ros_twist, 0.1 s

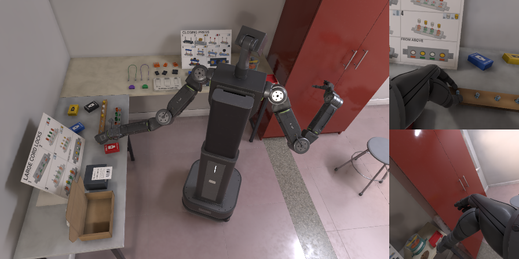R 345 -460 367, 66 68 -32, 72 -70 1, 81, tips 13 -10 103, 18 89 104, 3 90 105, -11 90 102, -24 88 86. L -246 747 23, 45 49 -74, 77 -63 5, 8, tips 13 -25 105, 13 -54 105, 6 -37 62, -8 -34 55, -18 -33 50. Base. Camera -1031 -50 1309, 63 15 -77, 30 -95 6

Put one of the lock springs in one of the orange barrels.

right_twist: {linear: {x: 0.000, y: 0.000, z: 0.000}, angular: {x: 0.00, y: 0.00, z: 0.00}}
right_gripper: {position: 0.081}
right_thumb: {thumb_x: 0.000, thumb_y: 0.000, thumb_z: 0.000}
right_index: {index_x: 0.000, index_y: 0.000, index_z: 0.000}
right_middle: {middle_x: 0.000, middle_y: 0.000, middle_z: 0.000}
right_ring: {ring_x: 0.000, ring_y: 0.000, ring_z: 0.000}
right_little: {little_x: 0.000, little_y: 0.000, little_z: 0.000}
left_twist: {linear: {x: 0.000, y: 0.000, z: 0.000}, angular: {x: 0.00, y: 0.00, z: 0.00}}
left_gripper: {position: 0.000}
left_thumb: {thumb_x: 0.000, thumb_y: 0.000, thumb_z: 0.000}
left_index: {index_x: 0.000, index_y: 0.000, index_z: 0.000}
left_middle: {middle_x: 0.000, middle_y: 0.000, middle_z: 0.000}
left_ring: {ring_x: 0.000, ring_y: 0.000, ring_z: 0.000}
left_little: {little_x: 0.000, little_y: 0.000, little_z: 0.000}
cmd_vel: {linear: {x: 0.000, y: 0.000}, angular: {z: 0.00}}
